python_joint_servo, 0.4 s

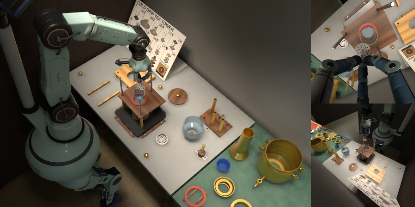R joints 16 -2 123 2 52 -37, 335 -95 1075, 1 -1 -100, 94 34 0, 6, tips 0 -12 146, 9 5 146, -10 5 146. Torso joints 290. Base. Camera -285 -796 2256, 40 39 -83, 70 -71 1
arm.servo_j([0.274, -0.032, 2.141, 0.029, 0.907, -0.639])
arm.gripper.move(0.006)
arm.move_thumb(0.000, -0.012, 0.146)
arm.move_index(0.009, 0.005, 0.146)
arm.move_middle(-0.010, 0.005, 0.146)
torso.move(0.290)
base.move(0.000, 0.000, 0.000)

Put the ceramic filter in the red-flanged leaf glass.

arm.servo_j([0.217, 0.051, 2.225, 0.042, 0.743, -0.658])
arm.gripper.move(0.000)
arm.move_thumb(0.000, -0.002, 0.141)
arm.move_index(-0.005, -0.003, 0.138)
arm.move_middle(0.003, -0.002, 0.138)
